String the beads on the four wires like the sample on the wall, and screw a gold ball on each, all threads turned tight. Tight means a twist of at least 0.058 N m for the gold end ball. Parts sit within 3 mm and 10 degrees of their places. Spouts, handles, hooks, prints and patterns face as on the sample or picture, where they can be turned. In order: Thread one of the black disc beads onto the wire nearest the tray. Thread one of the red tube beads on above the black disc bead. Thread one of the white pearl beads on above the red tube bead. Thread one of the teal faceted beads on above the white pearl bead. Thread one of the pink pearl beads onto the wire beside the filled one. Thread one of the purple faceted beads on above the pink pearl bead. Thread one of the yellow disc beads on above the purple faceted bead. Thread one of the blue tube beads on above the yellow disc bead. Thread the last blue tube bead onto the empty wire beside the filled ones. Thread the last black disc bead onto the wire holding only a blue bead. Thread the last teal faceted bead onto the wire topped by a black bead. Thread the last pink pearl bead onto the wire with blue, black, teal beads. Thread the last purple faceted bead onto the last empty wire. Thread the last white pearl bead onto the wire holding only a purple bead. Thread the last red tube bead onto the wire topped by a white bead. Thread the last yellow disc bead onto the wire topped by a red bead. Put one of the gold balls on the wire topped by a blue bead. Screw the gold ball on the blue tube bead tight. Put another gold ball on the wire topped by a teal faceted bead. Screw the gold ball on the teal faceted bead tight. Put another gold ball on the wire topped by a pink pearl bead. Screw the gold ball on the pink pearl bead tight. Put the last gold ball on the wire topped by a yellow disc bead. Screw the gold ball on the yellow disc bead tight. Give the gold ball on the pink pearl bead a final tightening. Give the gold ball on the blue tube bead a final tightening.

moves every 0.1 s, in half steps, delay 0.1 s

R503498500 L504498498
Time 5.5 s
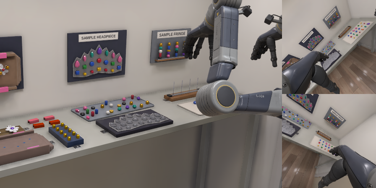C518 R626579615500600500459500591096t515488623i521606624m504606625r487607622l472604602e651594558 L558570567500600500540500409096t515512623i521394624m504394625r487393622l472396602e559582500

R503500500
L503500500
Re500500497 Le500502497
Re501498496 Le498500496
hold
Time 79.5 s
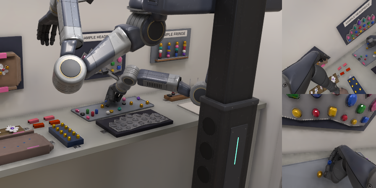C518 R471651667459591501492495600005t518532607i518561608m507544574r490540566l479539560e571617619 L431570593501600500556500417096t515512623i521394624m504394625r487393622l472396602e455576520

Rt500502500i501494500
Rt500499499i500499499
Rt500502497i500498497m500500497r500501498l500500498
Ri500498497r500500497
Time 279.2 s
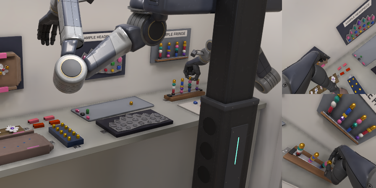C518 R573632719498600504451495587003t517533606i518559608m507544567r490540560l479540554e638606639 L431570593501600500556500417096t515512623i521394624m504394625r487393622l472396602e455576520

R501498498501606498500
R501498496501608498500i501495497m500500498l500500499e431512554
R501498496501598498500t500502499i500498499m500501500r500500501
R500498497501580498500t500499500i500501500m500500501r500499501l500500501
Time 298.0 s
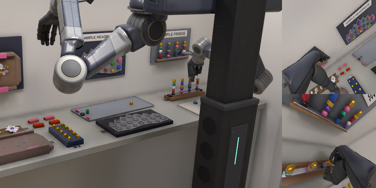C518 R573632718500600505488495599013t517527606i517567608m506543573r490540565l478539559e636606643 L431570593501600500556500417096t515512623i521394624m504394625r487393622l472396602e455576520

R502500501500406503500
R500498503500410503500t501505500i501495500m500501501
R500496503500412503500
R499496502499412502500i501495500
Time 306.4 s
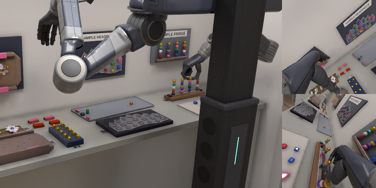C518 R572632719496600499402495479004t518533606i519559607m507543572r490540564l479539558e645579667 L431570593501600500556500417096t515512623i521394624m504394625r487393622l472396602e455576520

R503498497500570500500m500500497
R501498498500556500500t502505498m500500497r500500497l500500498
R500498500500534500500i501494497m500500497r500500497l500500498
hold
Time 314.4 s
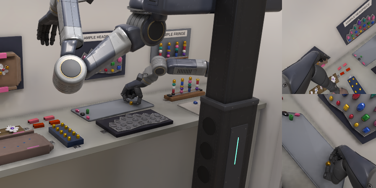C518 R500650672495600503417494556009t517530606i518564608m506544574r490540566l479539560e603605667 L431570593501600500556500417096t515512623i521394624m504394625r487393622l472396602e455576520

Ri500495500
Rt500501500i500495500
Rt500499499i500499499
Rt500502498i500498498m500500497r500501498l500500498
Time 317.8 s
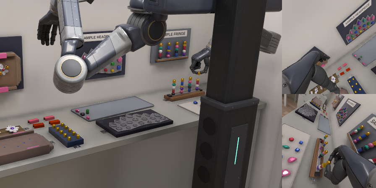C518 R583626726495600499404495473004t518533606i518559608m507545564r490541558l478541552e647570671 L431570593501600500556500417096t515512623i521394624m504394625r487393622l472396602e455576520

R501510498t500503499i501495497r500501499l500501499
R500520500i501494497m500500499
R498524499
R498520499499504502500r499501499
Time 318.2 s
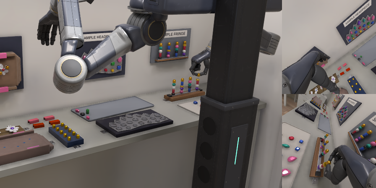C518 R583629727495600499404495473004t518533606i518559608m507545564r490542557l478542552e646572671 L431570593501600500556500417096t515512623i521394624m504394625r487393622l472396602e455576520

R501510498500532500500
R504502498500562500500e541510448
R505500497500580500500
R505500497500586500500
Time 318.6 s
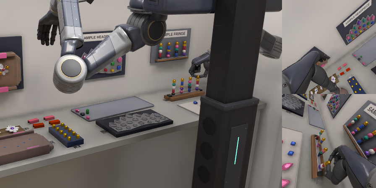C518 R583631727495600500400495505004t517533606i518559608m507545563r489543556l478542551e650574665 L431570593501600500556500417096t515512623i521394624m504394625r487393622l472396602e455576520

R504500498500586500500e538490446
R503502497500578500500
R502502494500572500500e513512466
R502500494500570500500e497538469
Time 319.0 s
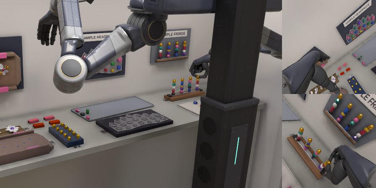C518 R584631727496600503421495562004t517533606i518559608m507545563r489543556l478542551e658573654 L431570593501600500556500417096t515512623i521394624m504394625r487393622l472396602e455576520

R502500494500572500500
R501502496500574500500
R501500496501580498500
R501500496500594497500
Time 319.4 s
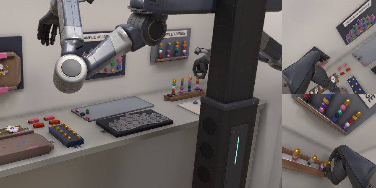C518 R584631726498600504466495594004t517533606i518559608m507545563r489543556l478542551e656583648 L431570593501600500556500417096t515512623i521394624m504394625r487393622l472396602e455576520

R501500496498606499500t501502499i501496498e418570538
R501500496501600498500t500501499i500499499
R501502496500580497500t500499500i500501500
R501500496500546497500t500498500i500502500
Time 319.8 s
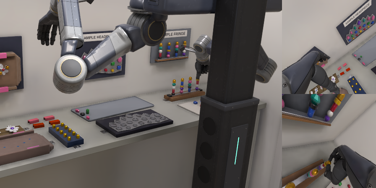C518 R584631726501600505537495593004t517533606i518560608m507545563r489543556l478542551e640597654 L431570593501600500556500417096t515512623i521394624m504394625r487393622l472396602e455576520

R503500497500516497500t500496501i500503500
Rt500495500i499504500
Ri499505500m500499505r500498503l501498502
R501500498m500500506r501497504l500499503
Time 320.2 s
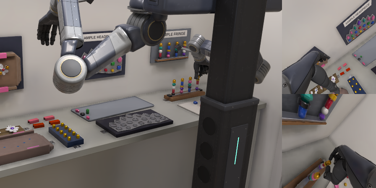C518 R585631726502600505549495587011t517528607i518564608m507545563r489543556l478542551e634600657 L431570593501600500556500417096t515512623i521394624m504394625r487393622l472396602e455576520

R500500500500490500500m499500506r500498507l501498506e511492499
R502500501500462500500m499500506e537484481
R502498501500432500500r500500504l500500503
R503498500500406500500m500499504l500500502e578456451
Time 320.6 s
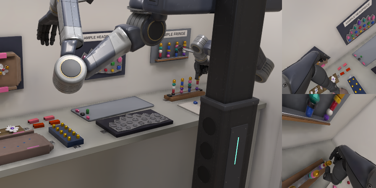C518 R584631726502600505531495595013t517527606i517567608m506544571r490540563l479539557e638598656 L431570593501600500556499417096t515512623i521394624m504394625r487393622l472396602e455576520

R501500498500394503500m500500502r500500502l500500502
R500500500500402503500r500500502
R499498502502416501500
R499498502502422501500t501505500i501495500
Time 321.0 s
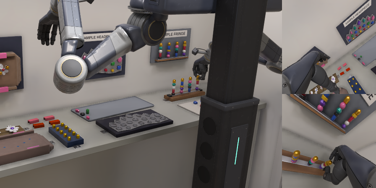C518 R584631726499600504459496591013t517527606i517567608m506544574r490540566l478539559e654586648 L432570593501600500556500417096t515512623i521394624m504394625r487393622l472396602e455576520

R502498501500426503500
R502496501500430503500i500495500
R500496500502432501500t500502500i501495500
R500498500500424500500i501495500
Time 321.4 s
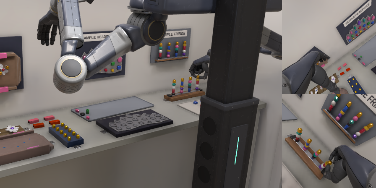C518 R584631726496600503417495556006t518532606i518562608m506544574r490540566l478539559e659573653 L431570593501600500556500417096t515512623i521394624m504394625r487393622l472396602e455576520

R497500500499412502500t500501500i500499499
R496500499500410503500t500503500
R497500497502416501500t500500499i500497498e453488568
R500498497502444501500t500503498i501494498m500500498r500500498l501500498
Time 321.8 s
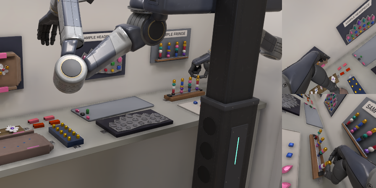C518 R583631727495600499400495495005t518532607i518561608m506544574r490540566l478539559e651575664 L431570593501600500556500417096t515512623i521394624m504394625r487393622l472396602e455576520

R500498497500506500500t500505497i501492497m500500497r500500497
R501498498501560498500t500503498i501496498m500500497l501500497e536508452
R504498498501582498500t500501499i500498499m500500497r500500497
R504498498500588500500m500500497r500500497l500500498e543496440
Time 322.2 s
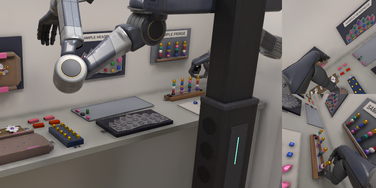C518 R583631727495600500401495510004t518533606i518559607m506544571r490540563l479540557e651574664 L431570593501600500556500417096t515512623i521394624m504394625r487393622l472396602e455576520

R504500498500582500500t500501499m500500497l500500498
R503500497500574500500t500502499i501496498m500500497r500501497l500500498e524490465
R501500496500570500500t500503499m500500497l500501498e509512471
R501498496500570500500i501495498m500500497r500501497l500501498e496536473
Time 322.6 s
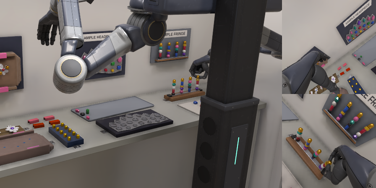C518 R584631727496600503424495564004t518533606i518559607m506544567r490540560l479540554e658573653 L431570593501600500556500417096t515512623i521394624m504394625r487393622l472396602e455576520

R501498496500572500500t501504498i501494497m500500497l500501498
R500500497500574500500t501504498m500501498r500501498l500501498
R501500498500580500500m500501498r500501498
R501498496498596499500l500501499
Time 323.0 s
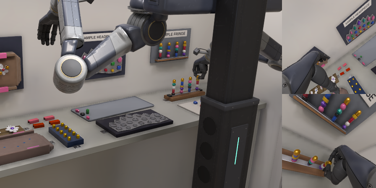C518 R584631726498600505469495595004t518533606i518559607m506544564r490541557l478541552e655583649 L431570593501600500556500417096t515512623i521394624m504394625r487393622l472396602e455576520

R501498496500606497500t500503499i500496499e417566542
R501500496500598497500t500501500i500499500m500500501r500500501
R501500496500574497500t500499500i500501500l500499501
R501500496498540499500t500498499i500503499
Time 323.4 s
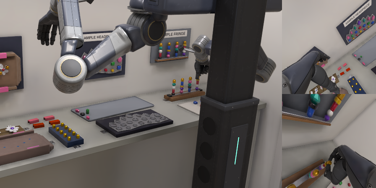C518 R584631726501600505540495592004t518533607i518560608m506545564r490542557l478542551e639597655 L431570593501600500556500417096t515512623i521394624m504394625r487393622l472396602e455576520

Rt500496501i500503499
Rt500495501i500505500m500499501r500499501
Rt500497500i499504500m500499505r500498503l501498503
R501500498500492500500m500500506r500497504e510492501
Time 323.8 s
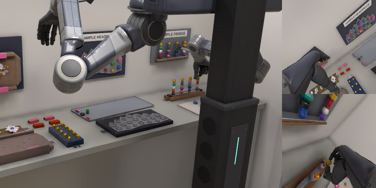C518 R584631726502600505550495587011t518528607i518564608m506544565r490541558l478541552e634599658 L431570593501600500556500417096t515512623i521394624m504394625r487393622l472396602e455576520

R502500501500464500500m500500506r500499506l501499505e534484482
R502500501500434500500m500500505
R503500500500408500500m500499504r500501503e577458452
R501500498500394500500r500500502l500500502
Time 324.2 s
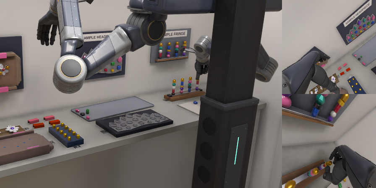C518 R584631726501600505516495599012t518528606i517566607m506544572r490540564l479539557e641596654 L431570593501600500556500417096t515512623i521394624m504394625r487393622l472396602e455576520

R501498498499402502500r500500502
R500498500500414503500e554418501
R502498501500422503500t500505500i501495500l500500501
R502498501500426503500
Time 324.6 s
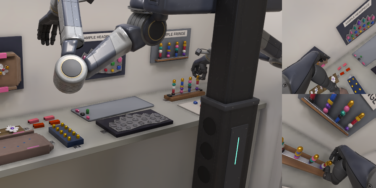C518 R584632726498600503447496585012t518528606i517566607m506543574r490540566l479539559e656581650 L431570593501600500556500417096t515512623i521394624m504394625r487393622l472396602e455576520

R502498501502430501500
R500496503502432501500i500495500
R499496502500426503500i500495500
R497498497500416503500t500498500i500499500e457538542
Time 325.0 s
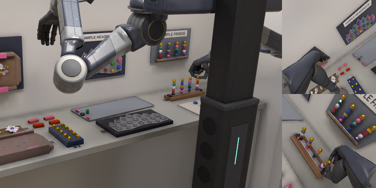C518 R584631727496600502411496546005t518532606i518561608m506543574r490540566l478539560e658572655 L431570593501600500556500417096t515512623i521394624m504394625r487393622l472396602e455576520

R497500497502412501500t500500499i501498498r500501499l500500499
R498500496502416501500t500503498i501496497m500500497r500500497l501500497
R500498497500434500500t500505498i501495497
R501498498500494500500t500504498m500500497r500500497e495494509
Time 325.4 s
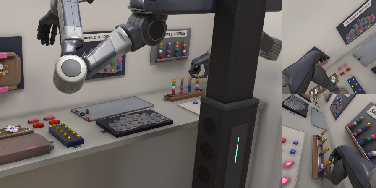C518 R583632726495600499401494485004t518532606i519560607m506543572r490540564l479539558e648576666 L431570593501600500556500417096t515512623i521394624m504394625r487393622l472396602e455576520

R501498498501552498500t500505498i501494498m500500497r500500497l501500498e533506457
R504498495501578498500t500506498m500500497l501500498
R505498497500588500500m500500497r500500497l500500498e541506436
R504498498500586500500t501505498i501494497m500500497r500500497l500500498
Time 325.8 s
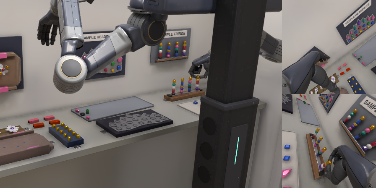C518 R583632727495600501403495522003t517533606i519559608m506543568r491540561l480539555e652577660 L432570593501600500556500417096t515512623i521394624m504394625r487393622l472396602e455576520

R503500497500580500500m500500497l500500498e519512453
R503500497500576500500m500500497r499501497l500501498e505530460
R501498496500576500500
R501498496501578498500m500501498l500501499
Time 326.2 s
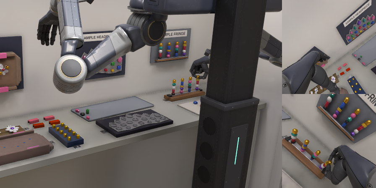C518 R584632726497600503433496574003t518534606i519559608m506543565r490540558l479540553e657580650 L431570593501600500556500417096t515512623i521394624m504394625r487393622l472396602e455576520

R500498497501580498500
R500498497501588498500r500501499l500501499
R501498496501604498500
R501498496500606500500t500502499i500497499
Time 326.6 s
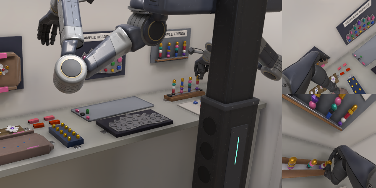C518 R584631726499600505492495600003t518533606i519559608m506544563r490541557l478541552e649592647 L431570593501600500556500417096t515512623i521394624m504394625r487393622l472396602e455576520

R501500496501592498500t500500499i500499500r500499501l500499501e422534549
R501500496500564497500t500499500i500501500
Rt500497500i500503500
R503500497498506499500t500496501i500504499
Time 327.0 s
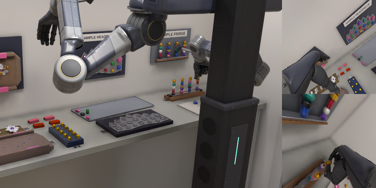C518 R584631726502600505548495587005t517532606i518561608m506544563r490540558l478540552e633602655 L431570593501600500556500417096t515512623i521394624m504394625r487393622l472396602e455576520

Rt500495500i499506499m500499503r500500502l501500502
Rt500497500i499504500m500500506r500500503l500500503
R500500500500486500500m500500506r500499503l501499503
R502500501500456500500m500500506r500501504l500500502
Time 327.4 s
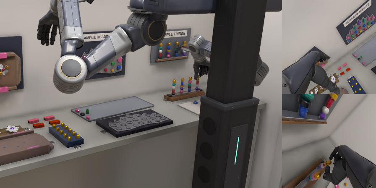C518 R584631726502600505548495588012t517528606i517566608m506544567r490540560l478540555e633602656 L431570593501600500556500417096t515512623i521394624m504394625r487393622l472396602e455576520

R503498503500424500500m500500505r500501504l500500502e565476458
R502498501500400500500m500500504l500500502
R501498498500394500500r500500502e584434469
R501500498500404503500r500500502l501500502
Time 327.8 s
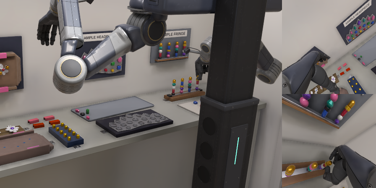C518 R584632726500600505488496599012t517528606i517566608m506544573r490541564l478540557e645597648 L431570593501600500556500417096t515512623i521394624m504394625r487393622l472396602e455576520

R500500500500412503500t500501500i500499500m500500501l501499502
R499498502500418503500t500505500i501495500
R502496501500422503500
R502496501500424503500i501495500
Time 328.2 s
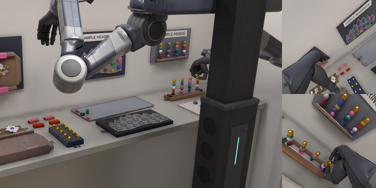C518 R584632726498600503430496571009t517530606i518564608m506543574r490541566l479539559e657580649 L431570593501600500556500417096t515512623i521394624m504394625r487393622l472396602e455576520

R499496502502422501500t500502500i500495500
R497498500502414501500i500495500
R497498497499408502500t500498500i500499499
R497498497499412502500t500500499i501497498m500500499r500500499
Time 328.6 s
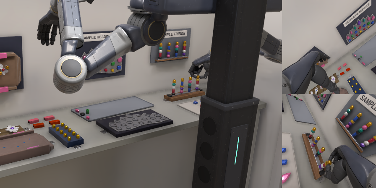C518 R583631727495600500402495517004t517532607i518560609m506543574r490541566l479539559e654577658 L431570593501600500556500417096t515512623i521394624m504394625r487393622l472396602e455576520

R498498499502430501500t501503498i501496497m500500497r500500497l500501498e460480560
R500498497502488501500t501505497i501494497l501500497
R503498497501548498500m500500497r500500497
R504498495501578498500t500506498i501494498m500500497r500500497l501501497e544512435
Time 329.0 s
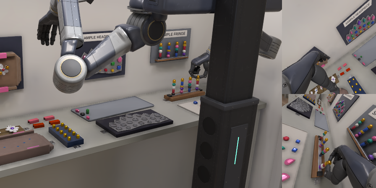C518 R583632727495600499401495489004t518532606i518559607m506544572r490541563l479539557e647575668 L431570593501600500556499417096t515512623i521394624m504394625r487393622l472396602e455576520

R504498495500588500500m500500497l500500497
R503498497500588500500m500500497r500500497
R503500497500580500500i501493497m500500497r500500497l500500498e522510453
R501500496500576500500e508526460
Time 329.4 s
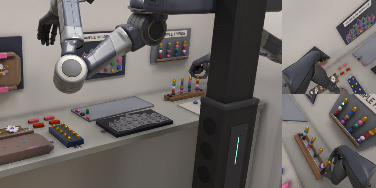C518 R584632727496600502414496551003t517533606i518559608m506544568r490540560l479539554e656577655 L431570593501600500556500417096t515512623i521394624m504394625r487393622l472396602e455576520

R501500496500576500500m500500497r500501497l500501498
R501498496503578500500
R501498496501580498500
R500498497501588498500m500501498r499501499l500501499
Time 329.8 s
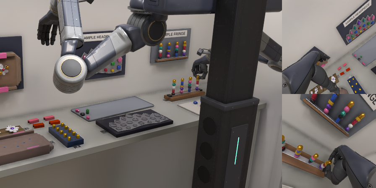C518 R584632726498600504456496590003t517533606i518559608m507544565r491541557l479540552e655584648 L431570593501600500556500417096t515512623i521394624m504394625r487393622l472396602e455576520

R500500497501602498500
R501498496501606498500t501503499i501496498m500500499r500501500
R501498496501594498500t500501500i500499500m500499501r501499500l500499501
R500498497501568498500t500499500i500501500e441516542
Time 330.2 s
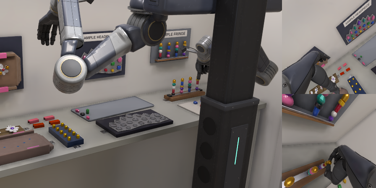C518 R584631726501600504529496596003t517533606i518559609m507544563r490542557l478541551e640599651 L431570593501600500556500417096t515512623i521394624m504394625r487393622l472396602e455576520

R500500497501534498500t500497501i500503500
Rt500496500i499504499
Rt500494501i499507499m500500502r500500502l501500501
Rt500497499i499505499m500500506r499499502l501499503
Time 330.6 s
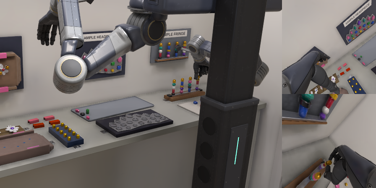C518 R584632726502600505550495587008t517530607i518563608m507543564r491541557l478540552e632602656 L431570593501600500556500417096t515512623i521394624m504394625r487393622l472396602e455576520

R503498500498490499500m500500506r499500505
R502498501498462499500m500500506r499499504l500501504
R502498501500430500500m500500504l500501504e559480461
R503500500502404501500m500500503r500500502l500500503
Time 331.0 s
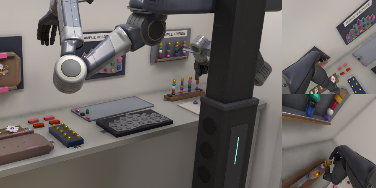C518 R584632726502600504531495595013t517527606i517567608m507543571r490540562l479540556e635601654 L431570593501600500556499417096t515512623i521394624m504394625r487393622l472396602e455576520

R503498500502394501500i500499500r500500502l500499503e586438463
R500498500500400503500m500500501r500500502l500500501
R500500500499410502500r500500502l501500501
R500498503500418503500t501505500i501495500r500500502
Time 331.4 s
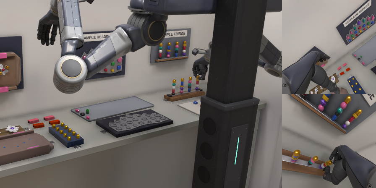C518 R584632726499600504457496590012t517527606i517566608m507543574r490540564l478539559e652589647 L431570593501600500556500417096t515512623i521394624m504394625r487393622l472396602e455576520

R502496501500422503500
R502496501502424501500t500504500i500495500
R499498502502422501500t500502500i500495500
R498498499499416502500i501495500
